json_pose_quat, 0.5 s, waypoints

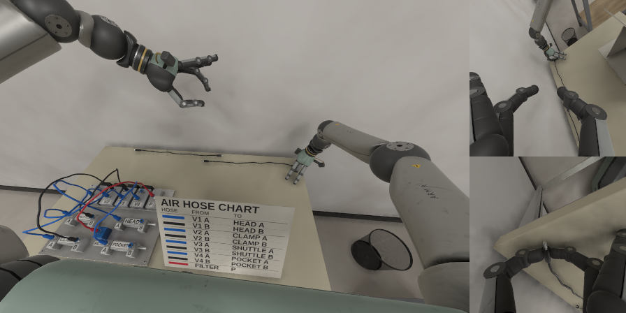R 685 -269 851, 7 23 -97, -94 35 2, 6, tips 0 -14 127, 23 102 129, 0 10 129, -23 98 133. L 564 149 1320, 21 -76 -61, -74 29 -61, 30, tips 0 25 145, 23 -102 129, 0 -23 146, -23 -103 129. Base. Head 6 49. Camera 133 9 1555, 65 7 -76, 10 -99 0
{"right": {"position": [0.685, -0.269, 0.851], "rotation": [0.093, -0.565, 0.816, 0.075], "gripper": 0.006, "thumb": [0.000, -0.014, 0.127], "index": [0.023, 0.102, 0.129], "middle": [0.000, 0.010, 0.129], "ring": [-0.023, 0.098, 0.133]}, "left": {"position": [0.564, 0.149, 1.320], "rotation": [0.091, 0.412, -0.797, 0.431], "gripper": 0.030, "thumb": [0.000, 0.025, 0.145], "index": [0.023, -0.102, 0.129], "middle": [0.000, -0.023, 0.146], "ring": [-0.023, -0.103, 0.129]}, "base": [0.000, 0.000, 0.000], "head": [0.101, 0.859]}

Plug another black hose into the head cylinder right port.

{"right": {"position": [0.686, -0.269, 0.849], "rotation": [0.097, -0.566, 0.815, 0.071], "gripper": 0.000, "thumb": [0.000, 0.001, 0.119], "index": [0.023, 0.096, 0.135], "middle": [0.000, -0.013, 0.114], "ring": [-0.023, 0.088, 0.141]}, "left": {"position": [0.564, 0.149, 1.321], "index": [0.023, -0.102, 0.130], "ring": [-0.023, -0.102, 0.129]}, "head": [0.102, 0.856]}
